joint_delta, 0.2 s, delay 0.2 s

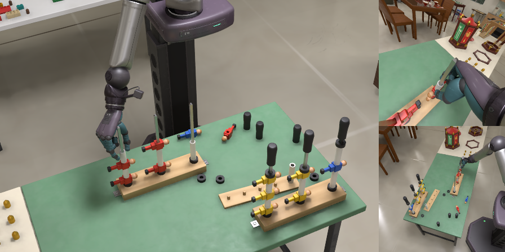R joints 46 53 -4 92 115 12 -92, 509 -422 179, 30 17 -94, 50 -87 0, 19, tips 15 23 124, 15 71 125, 6 43 72, -10 40 62, -22 40 58. Torso joints 804. Base. Camera 1781 -709 1464, -68 28 -68, 41 91 -4

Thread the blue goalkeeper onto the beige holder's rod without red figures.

R622423600548272477623503t500498501i499502500m501499501r500500503l500500501 B500500500
